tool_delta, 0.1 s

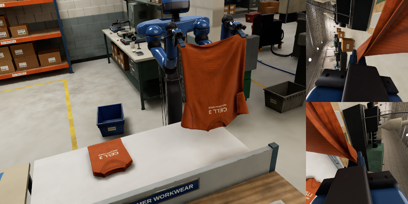R 149 410 1545, 23 38 -90, 10 -93 -36, 7. L 550 409 1651, 24 37 -90, -10 93 36, 7. Base. Camera 2022, -4 45 89, 100 8 0

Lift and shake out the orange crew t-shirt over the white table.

R499500500500500500493 L500500500500500500493 B498508498
